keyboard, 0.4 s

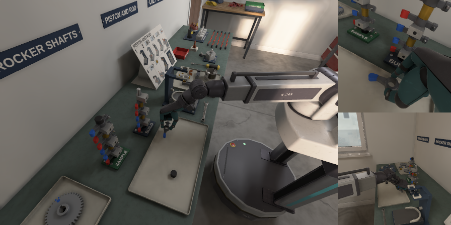R 8 568 455, -8 93 -35, -97 0 24, 8, tips 15 26 122, 15 65 123, 7 33 77, -8 29 70, -17 31 62. Base. Camera 624, 3 72 69, 100 -4 0

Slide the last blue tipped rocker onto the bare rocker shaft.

> a10 r97 w2 e2 x8 thumb 0 4 -2 index 0 -4 -1 middle 0 0 -4 ring 0 0 -2 little 1 0 -4
